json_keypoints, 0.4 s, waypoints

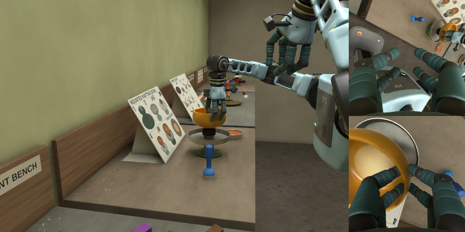R 458 -273 183, 4 -5 -100, -48 88 -6, 0, tips 18 -9 130, 19 7 130, -19 7 130, -19 -9 130. L 264 146 423, 27 -46 -85, 42 -74 53, 22, tips 18 19 131, 19 -19 132, -19 -19 131, -19 19 131. Camera 353 933 482, 22 -95 -23, -98 -22 -2
{"right": {"points": [453.2, -267.6, 302.8, 462.6, -282.0, 183.6, 453.0, -264.5, 182.4], "thumb": [18.4, -8.7, 129.8], "index": [18.6, 7.0, 129.8], "middle": [-18.6, 6.8, 130.0], "ring": [-18.6, -9.0, 130.2]}, "left": {"points": [231.4, 201.0, 524.7, 272.5, 130.9, 434.0, 255.2, 161.5, 411.9], "thumb": [18.3, 19.1, 131.1], "index": [18.6, -18.7, 131.5], "middle": [-18.6, -18.9, 130.6], "ring": [-18.6, 18.8, 131.2]}}

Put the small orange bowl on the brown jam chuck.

{"right": {"points": [452.4, -267.7, 293.1, 462.0, -282.5, 174.0, 452.4, -265.0, 172.7], "thumb": [18.8, 21.2, 109.3], "index": [18.6, -31.8, 96.2], "middle": [-18.6, -33.0, 95.2], "ring": [-18.6, 32.9, 93.2]}, "left": {"points": [231.1, 200.8, 524.8, 272.3, 130.7, 434.0, 255.0, 161.4, 412.0], "thumb": [18.3, 19.6, 131.4], "index": [18.6, -18.6, 131.6], "middle": [-18.6, -19.2, 130.7], "ring": [-18.6, 19.5, 131.3]}}
